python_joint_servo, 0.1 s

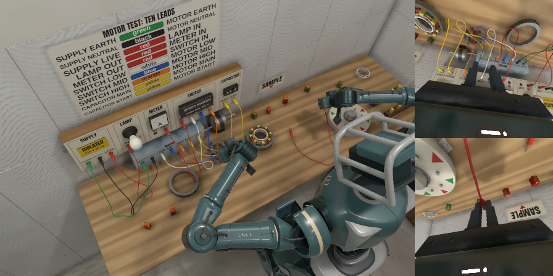R joints 112 65 -112 124 62 -75 78, 484 -296 145, 55 -16 -82, 26 97 -1, 11. L joints 130 68 -109 131 82 -77 62, 434 255 241, 58 -1 -82, 2 100 1, 26. Torso joints 365. Base. Camera -107 622 1288, 49 -27 -83, -49 -87 -1
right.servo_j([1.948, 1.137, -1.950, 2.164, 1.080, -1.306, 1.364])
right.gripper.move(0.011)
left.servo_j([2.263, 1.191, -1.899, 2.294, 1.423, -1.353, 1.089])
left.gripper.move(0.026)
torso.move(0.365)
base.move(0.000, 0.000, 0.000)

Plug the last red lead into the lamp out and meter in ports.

right.servo_j([1.948, 1.137, -1.950, 2.163, 1.080, -1.305, 1.363])
right.gripper.move(0.000)
left.servo_j([2.204, 1.065, -1.882, 2.319, 1.384, -1.313, 1.205])
